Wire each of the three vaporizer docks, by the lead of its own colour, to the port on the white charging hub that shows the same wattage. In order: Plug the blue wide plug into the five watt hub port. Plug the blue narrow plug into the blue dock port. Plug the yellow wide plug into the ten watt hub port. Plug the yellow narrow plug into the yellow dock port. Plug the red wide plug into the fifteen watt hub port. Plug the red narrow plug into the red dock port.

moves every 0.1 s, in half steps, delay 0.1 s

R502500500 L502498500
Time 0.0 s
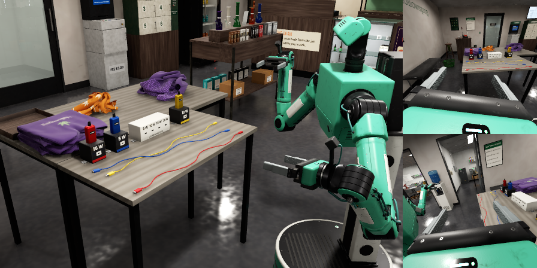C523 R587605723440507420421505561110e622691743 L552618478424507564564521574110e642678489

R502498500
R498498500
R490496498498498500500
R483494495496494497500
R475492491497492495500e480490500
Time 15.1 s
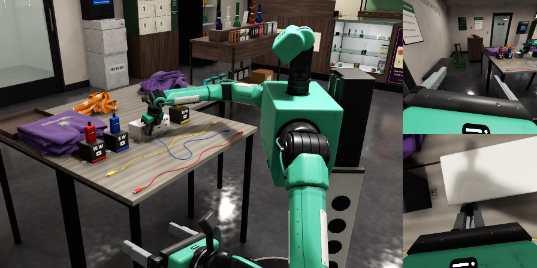C523 R433682680470593523561500579016e536632699 L474618398424507564564521574110e564678409

R487498512
hold
hold
R499498504
R504498499
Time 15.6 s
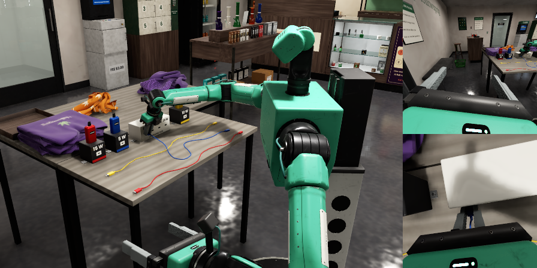C523 R432682681470593523561500579016e535632699 L474618398424507564564521574110e564678409

hold
hold
hold
hold
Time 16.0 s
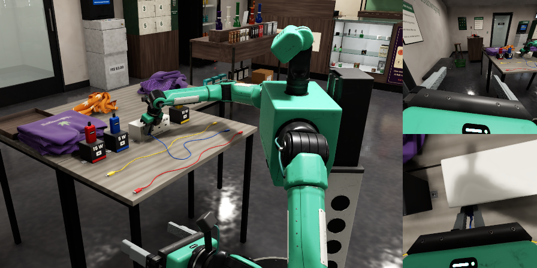C523 R432682681469592524561500579016e536632699 L474618398424507564564521574110e564678409

R504496499500500500522
hold
hold
hold
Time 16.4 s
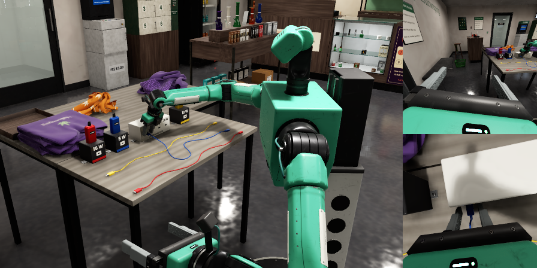C523 R433682680469592524561500579038e536632699 L474618398424507564564521574110e564678409

R502496498
R509476494500504500500
R521454488500510500500
R533438486500522500500
R543434490500532500500
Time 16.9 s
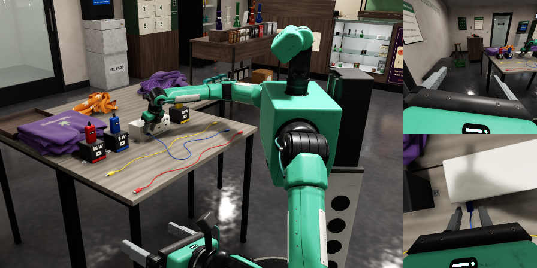C523 R435678679470592525564500577038e537631700 L474618398424507564564521574110e564678409

R556446503500538500500
R568462518500540500500
R578474528500540500500
R585480535500540500500
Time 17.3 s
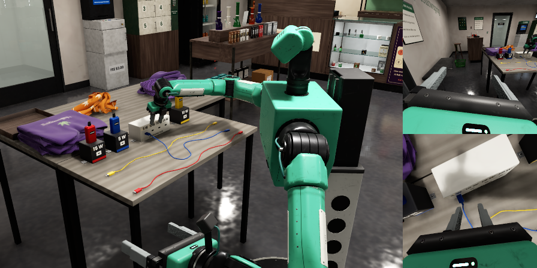C523 R446666679477592532582500558038e541627702 L474618398424507564564521574110e564678409

R588484538502540498500
R588486538500540498500
R588492538500540498500
R588496538500540500500
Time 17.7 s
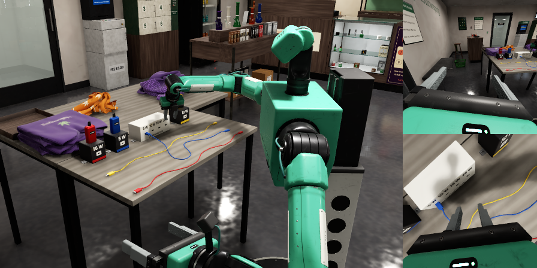C523 R464663686487592538595500532038e553623706 L474618398424507564564521574110e564678409

R585502535500540500500
R587506536500540498500
R585510535500540498500
R585512533500538500500
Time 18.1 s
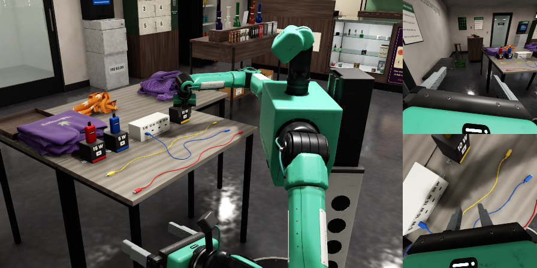C523 R482663694499591540600500503038e567618709 L474618398424507564564521574110e564678409

R585516533500538500500
R584518531500540498500
R583522533500540498500
R581524532500538500500
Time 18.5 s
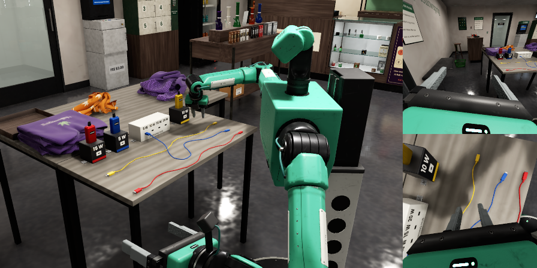C523 R500667701511591539596500474038e581611710 L474618398424507564564521574110e564678409

R584524531500538500500e558474493
R582526531500538500500e555474491
R580528530500538500500e547474489
R578528528500538498500
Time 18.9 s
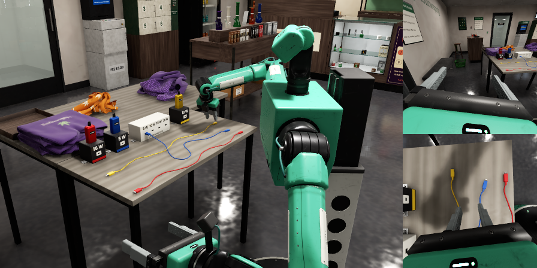C523 R517672707521591534585500447038e594604708 L474618398424507564564521574110e564678409

R568524526502534500500
R561524522500528500500
R546516515500520500500
R531510510500514500500
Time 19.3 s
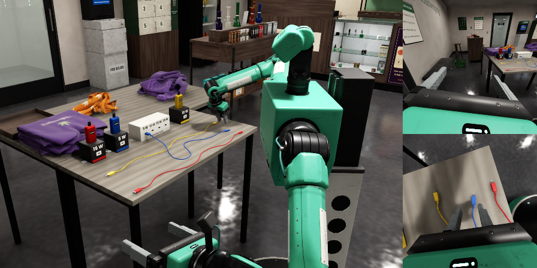C523 R532678713530591528569500428038e603599706 L474618398424507564564521574110e564678409

R515506505500508500500
hold
hold
hold
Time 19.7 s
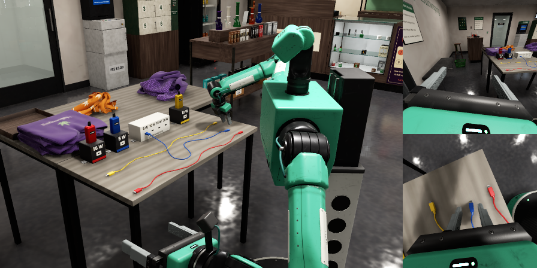C523 R536680714532591526564500423038e605597705 L474618398424507564564521574110e564678409

hold
hold
R500498498
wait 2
R502500500
hold
R502502500
R502516498500502500500
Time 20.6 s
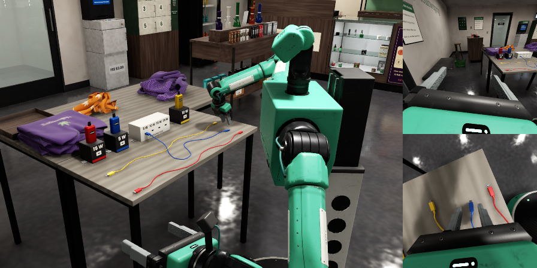C523 R536680714532591526564500423038e605597705 L474618398424507564564521574110e564678409

R504534499
R504542501500504500500
R504540501
R502530500
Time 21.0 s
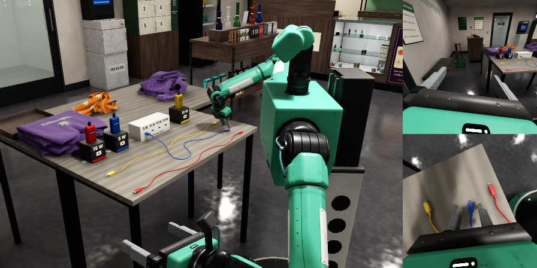C523 R536686714533591526563500422038e602598706 L474618398424507564564521574110e564678409

R502522498
R502516498
R502514500
hold
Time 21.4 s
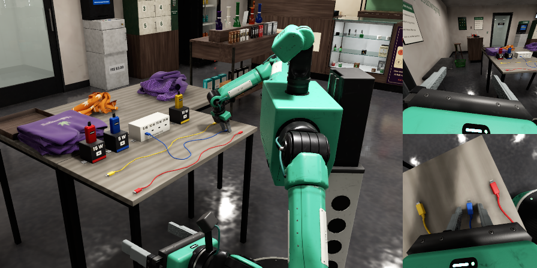C523 R536691714532591526562500422038e600599706 L474618398424507564564521574110e564678409

R502514500
hold
hold
R502508500498500500462
R502504500
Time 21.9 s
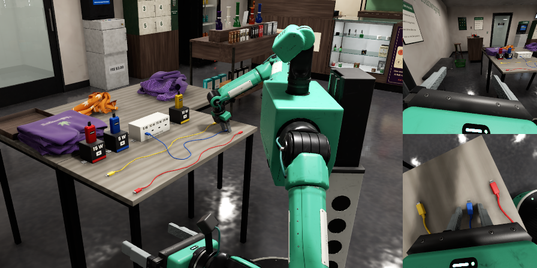C523 R536691714532591526562501422038e600599707 L474619398424507564564521574110e564678409

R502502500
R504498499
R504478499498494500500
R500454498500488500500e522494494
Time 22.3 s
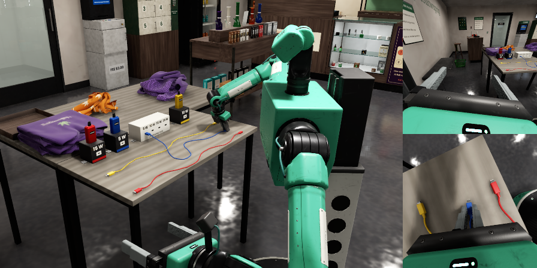C523 R536691714533591526562500422012e600599707 L474618398424507564564521574110e564678409

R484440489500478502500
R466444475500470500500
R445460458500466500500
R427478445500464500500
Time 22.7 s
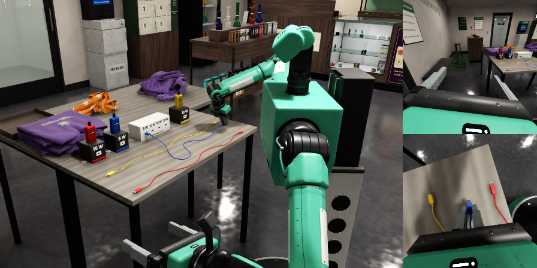C523 R532681712528591530573500432013e603598706 L474618398424507564564521574110e564678409

R420486439500462500500
R417488435500462500500
R417490435500464500500
R417492435500464500500
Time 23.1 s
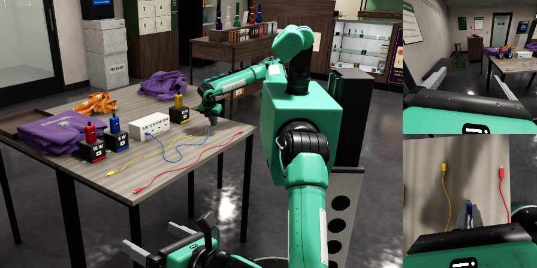C523 R516677699519591537589500455012e590606709 L474618398424507564564521574110e564678409

R417492435500462502500
R417492435500462502500
R417494435500464500500
R417498435500464500500
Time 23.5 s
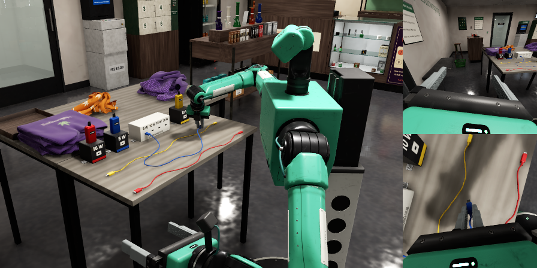C523 R497675685508591541598500481012e572616710 L474618398424507564564521574110e564678409

R417500435500464502500
R417500435500464502500e411534476
R417502435500462500500
R417504435500462500500
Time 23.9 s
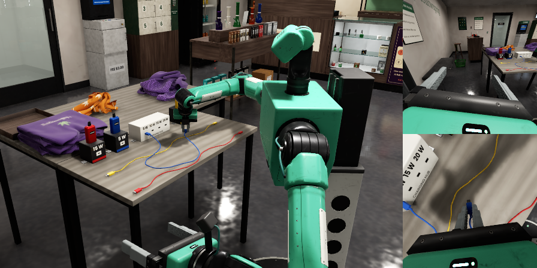C523 R479675671497591541600500508012e553626706 L474618398424507564564521574110e564678409

R417506437500464502500
R417508437500464502500
R417510435500462502500
R415512434500462502500
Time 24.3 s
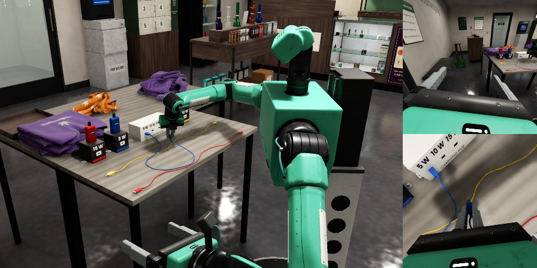C523 R461677657486591539594499535012e536632699 L474618398424507564564521574110e564678409

R415512434500462502500
R417512437500464500500e436508455
R418510441500464500500
R421510448498464502500
